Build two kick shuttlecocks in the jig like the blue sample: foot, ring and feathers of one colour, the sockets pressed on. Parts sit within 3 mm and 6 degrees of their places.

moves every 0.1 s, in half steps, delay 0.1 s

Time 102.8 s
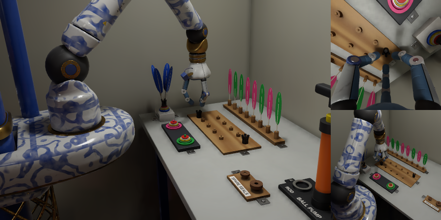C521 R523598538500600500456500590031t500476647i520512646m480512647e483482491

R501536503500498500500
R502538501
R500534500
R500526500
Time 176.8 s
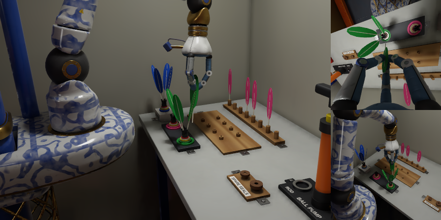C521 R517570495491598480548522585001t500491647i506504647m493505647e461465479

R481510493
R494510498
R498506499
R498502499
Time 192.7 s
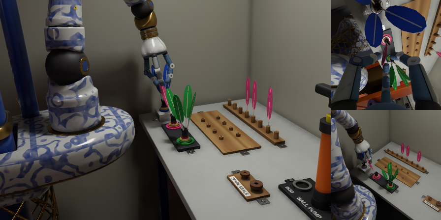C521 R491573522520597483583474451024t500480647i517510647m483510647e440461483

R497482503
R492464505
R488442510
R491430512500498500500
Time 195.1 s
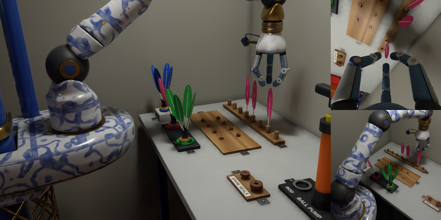C521 R575571495499600500597501526024t500480647i517510647m483510647e496493487

R500552500
R497532501
R499518502
R499510502
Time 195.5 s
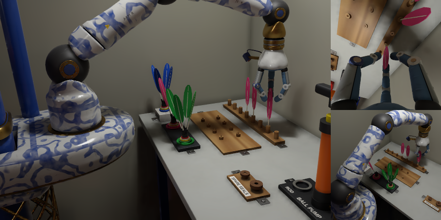C521 R576583495500600500596500527024t500480647i517510647m483510647e499497487

hold
hold
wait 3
Rt500506500i496497500m505497500
hold
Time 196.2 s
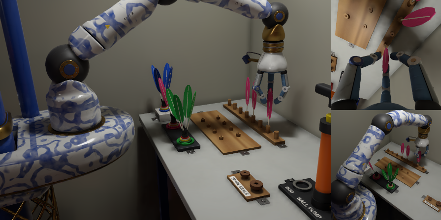C521 R576584495500600500596500527024t500480647i517510647m483510647e499497487

Rt500507500i496497500m505497500
Rt500507500i495497500m505497500
Rt500506500i495498500m505497500
Rt500507500i495498500m505497500
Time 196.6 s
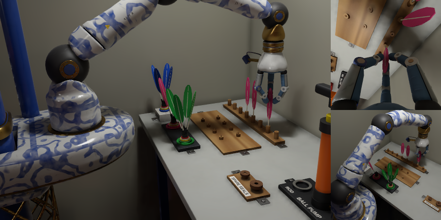C521 R576584495500600500596500527011t500487647i513507647m488507647e499497487

Rt500507499i495497499m505496499
Rt500501499i495497499m501499499
Ri495496500
Rt500504498i498498499m502498498
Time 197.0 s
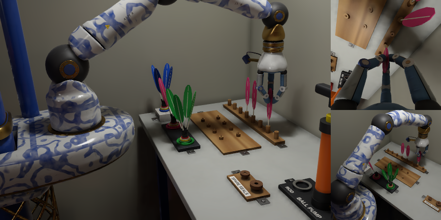C521 R576584495500600500596500527003t500492648i508506647m492506648e499497487

Rt500508498i498498498m505496498
hold
R500496500t500506498i498497498
R500492500
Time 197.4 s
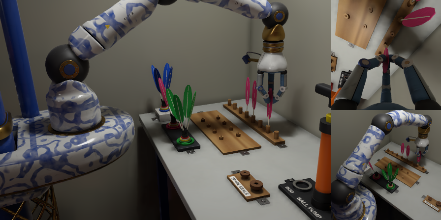C521 R576584495500600500596500527001t500493648i507506647m493506647e499497487

R500480500
R500466500
R500450500
R498436499
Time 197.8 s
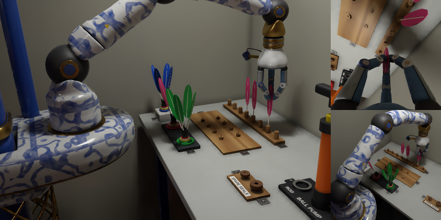C521 R576580495500600500596500527001t500493648i507506647m493506647e498496487

R481436504501494498500
R452448514503484497500
R422466524505476493500
R406486529505470491500
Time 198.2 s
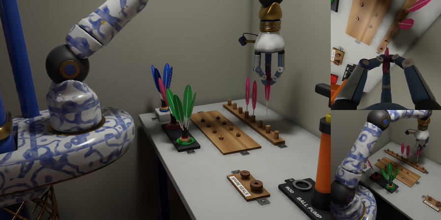C521 R572568496502600501595498532001t500493648i507506647m493506647e492488486

R398500532505466491500
R398504532507466494500
R396504531507466494500
R396504531507466492500
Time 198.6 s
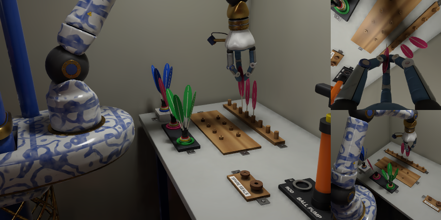C521 R552567503508599507585490552001t500493648i507506647m493506647e474472483

R396504531507466492500
R396504531507466494500
R398506528507468494500
R397506523505470493500
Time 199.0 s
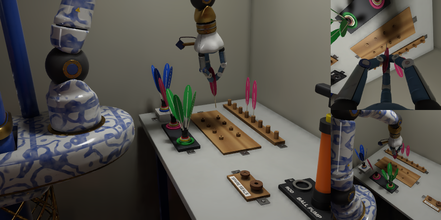C521 R530567509512598514568482571001t500493648i507506647m493506647e457463477

R399508513504476495500
R408510501503484497500
R427510494
R453508493
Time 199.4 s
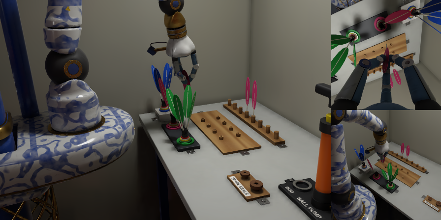C521 R509569512514597519554476581001t500493648i507506647m493506647e443459470

R474504495
R489502496
R496500499
hold
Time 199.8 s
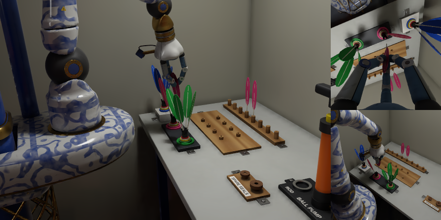C521 R502570511514597520553476581001t500493648i507506647m493506647e438459468

hold
hold
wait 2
R493500497500498500500
R483500494498496499500
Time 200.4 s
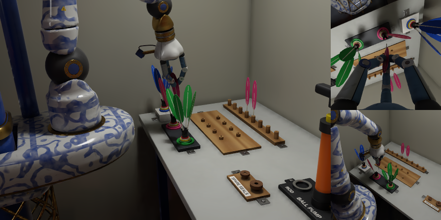C521 R502570511513597520553476581001t500493648i507506647m493506647e438459468

R470500489496492499500
R462504488496490499500
R471508491
R486512497
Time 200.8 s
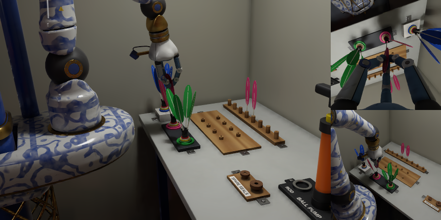C521 R497571509513597518549477584001t500493648i507506647m493506647e434458465

R496510500499498502500
hold
R500502500
hold
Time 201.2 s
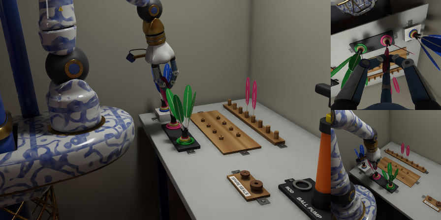C521 R495572509513597518548478585001t500493648i507506647m493506647e434458465

hold
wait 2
R502500501
R504502500
R503504499
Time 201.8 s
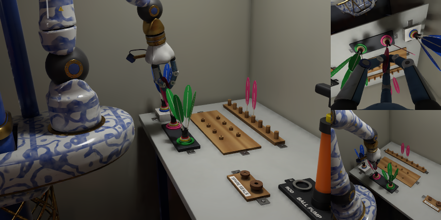C521 R495573509513598518548478585001t500493648i507506647m493506647e434458466

R502504501
R499504502
R501506503
R500508500m505495497
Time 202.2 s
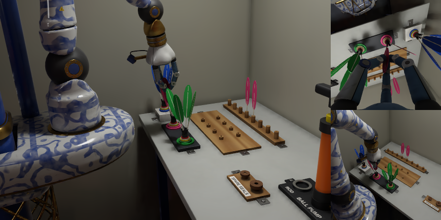C521 R495574509513598518548478585001t500493648i507506647m493506647e435458466

R500508500501500498500
R499510502
R501512503
R501512503
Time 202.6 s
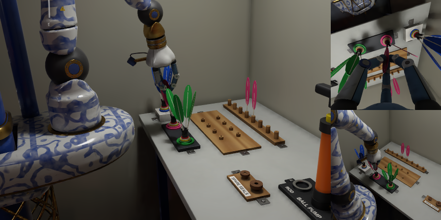C521 R495576509514597519548477585001t500493648i507506647m493506647e436458467

R500510500501500498500
R498506499
R500504500
hold
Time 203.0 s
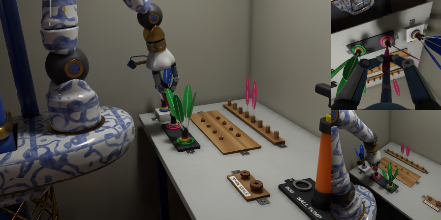C521 R495578509514597519548477585001t500493648i507506647m493506647e438458468

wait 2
Rt500503499i499498499m502498499
Rt500501500i499500500m501500500
Rt500499500i501501500m499500500
Rt500498500i502501500m498501500
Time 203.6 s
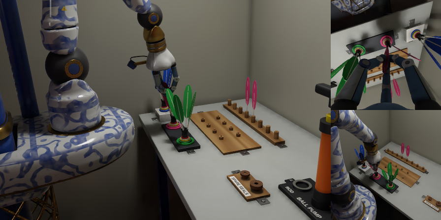C521 R496578509514597519547477585001t500492648i507506647m494506647e438459468

Rt500498499m497501499
Rt500497500i503501500m497501500
Rt500491499i507503500m493503500
Rt500489499i510504500m491504500
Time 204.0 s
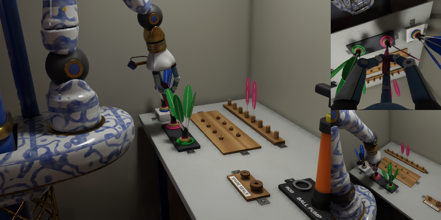C521 R496578509514597519547477585006t500490648i509507647m491507647e438459468

Rt500492499i507503500m493503500
Ri504501500
Rm498500500
hold
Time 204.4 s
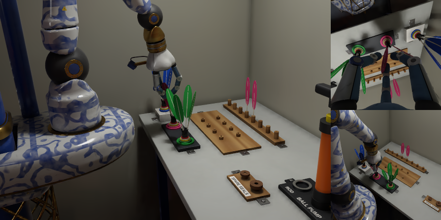C521 R496578509514597519547477585024t500480647i517510647m483510647e438459468

hold
R499498497
R497488497
R496476494
R493456491
R490438488
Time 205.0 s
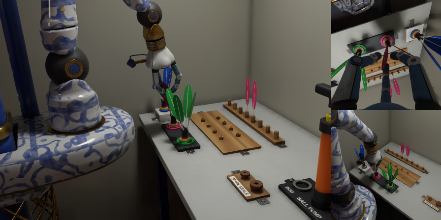C521 R495576509514597519547477585024t500480647i518510647m483510647e436458467

R505434491499506502500
R535448503499514504500
R568470517495522507500
R590490528495526507500
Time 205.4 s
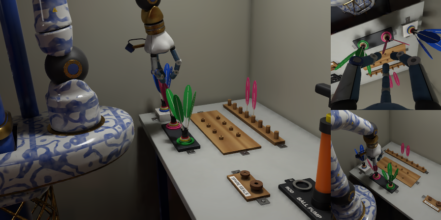C521 R497563507514597518552477583024t500480647i518510647m483510647e429458462

R601500532495530507500
R603504533495532507500
R603506533495532507500
R603508533495530507500
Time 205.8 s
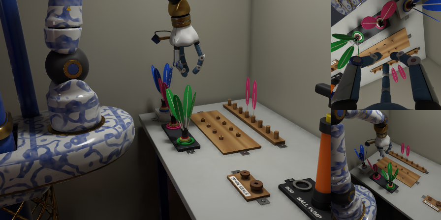C521 R517562514511599511569484571024t500480647i518510647m483510647e447460473

R603510533495530507500e589542559
R603510533495530507500e584550560
R603510533496530505500
R604510531496532505500
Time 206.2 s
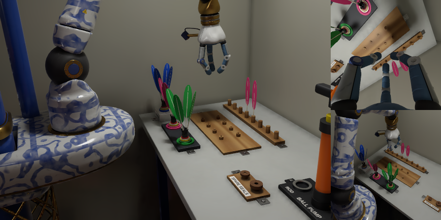C521 R538564520506600505583492555024t500480647i518510647m483510647e466469485

R603510533495532507500
R605510533495532507500
R586524526498526506500
R554546516499516502500
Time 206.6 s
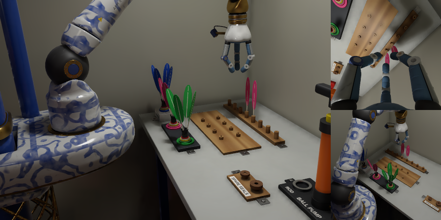C521 R559566527501600500594499534024t500480647i518510647m483510647e485486496

R524562509
R509568504501502498500
R504560501
R500542500
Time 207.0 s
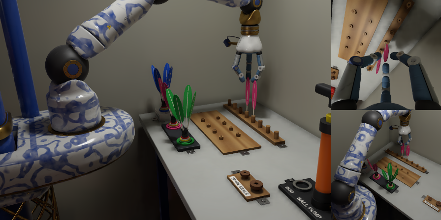C521 R567577530500600500596501527024t500480647i518510647m483510647e494497499

R498522499
R498510499
R500504500
hold
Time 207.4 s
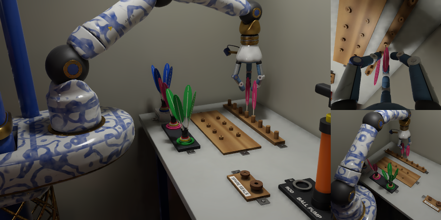C521 R567584530500600500596500527024t500480647i518510647m483510647e494499500

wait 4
Rt500506500i495497500m505497500
hold
Rt500506500i495497500
Rt500506500i495497500m505497500
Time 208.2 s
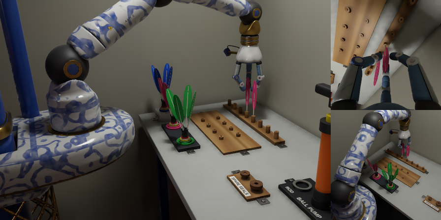C521 R567584530500600500596500527017t500484647i515508647m486508647e494499500

Rt500506500i495497500m505497500
Rt500506500i495497500m505497500
Rt500506499i494497499m505497499
Rt500501499i496498499m505497499
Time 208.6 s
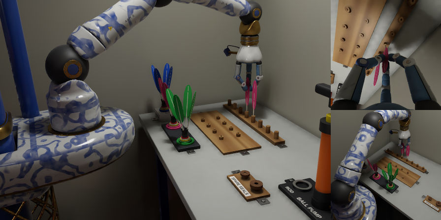C521 R567584530500600500596500527005t500490647i510506647m491506647e494499500

Rt500504498i497497498m503497498
Ri497497497m503497497
R500498500t500505498i497497498m502497498
R500492500
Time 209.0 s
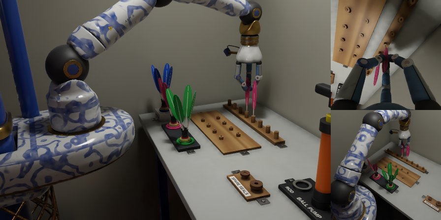C521 R567584530500600500596500527001t500491647i507505647m493505647e494499500

R500480500
R501464498
R501446498
R498432499
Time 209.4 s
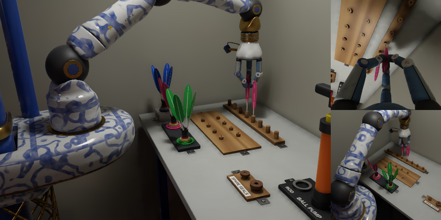C521 R567580530500600500596500527001t500491647i507505647m493505647e494498499

R494434500498508499500
R487452501496522499500
R482474502496532499500
R480490503496536499500i498496498
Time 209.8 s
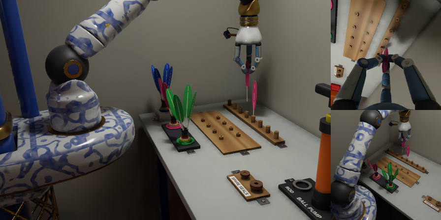C521 R566567530501600499598499520001t500491647i507505647m493505647e491494499

R478500500496536499500
R478502500495536496500
R478502500495536496500
R478500502495536496500
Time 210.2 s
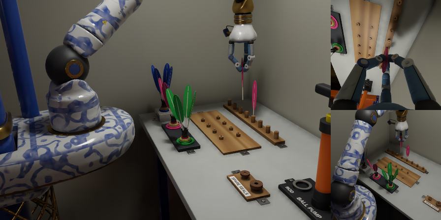C521 R561567530502600496600498494001t500491647i507505647m493505647e486490501

R478502502496536499500
R478502500496536499500
R478502500497536497500
R478502500495536496500
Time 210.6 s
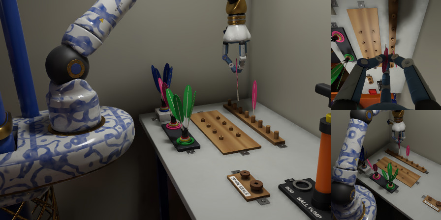C521 R557567530502600492595495468001t500491647i507505647m493505647e482487503

R478502502494536498500
R480502503496536499500i499497499m501497499
R478502500497538497500
R478500500497538497500
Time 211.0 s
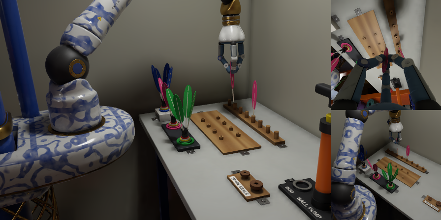C521 R552567530502599489583492445001t500491647i507505647m493505647e478486505

R478500500495536496500
R480502503494536498500
R478502502496536499500
R478502500496536499500
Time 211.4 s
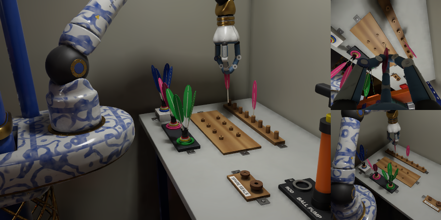C521 R548568530501599486565488425001t500491647i507505647m493505647e475485508

R478502500495536496500
R480502501495536496500
R480502501496536499500
R480502501496536499500
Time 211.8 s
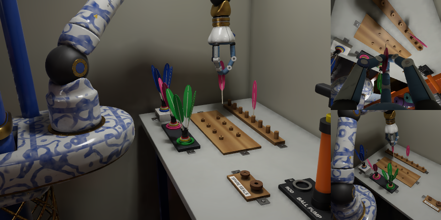C521 R543568530499598483543485411001t500491647i507505647m493505647e472484510

R478502500494536498500
R478502502495536496500
R478502500497536497500
R478502500497536497500
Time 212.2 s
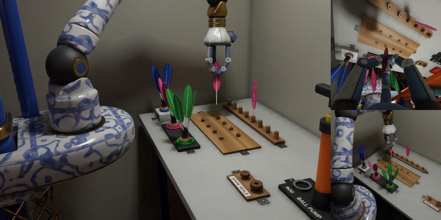C521 R539569531496598480517481403001t500491647i507505647m493505647e469484512

R480500501496536499500
R480502501494536498500e485504516
R478502500494536498500
R478502500497536497500
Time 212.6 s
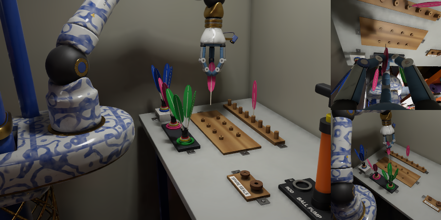C521 R534569531493598479491479403001t500491647i507505647m493505647e467484514

R480502501497536497500
R480502501496536499500
R480502503496536499500
R481500499494534498500
